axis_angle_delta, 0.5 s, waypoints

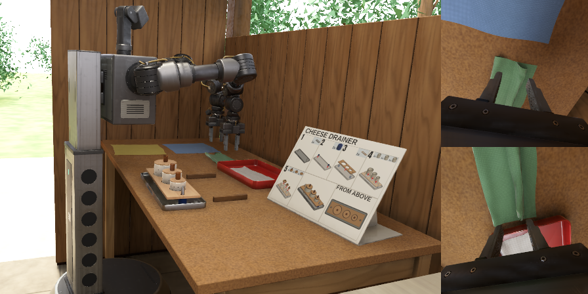R 534 -128 87, 0 0 -100, 99 -13 0, 44. L 576 89 87, 0 0 -100, 99 -13 0, 47. Base. Camera -469 -1709 458, 50 84 -19, 86 -50 6

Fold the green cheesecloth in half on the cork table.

right position: -3.3 0.5 2.6; rotation: -0.70 0.71 0.13 0.5; gripper: 4.7
left position: -3.3 0.4 2.7; rotation: 0.03 0.85 -0.52 0.2; gripper: 4.7
base: 0.0 0.0 0.0
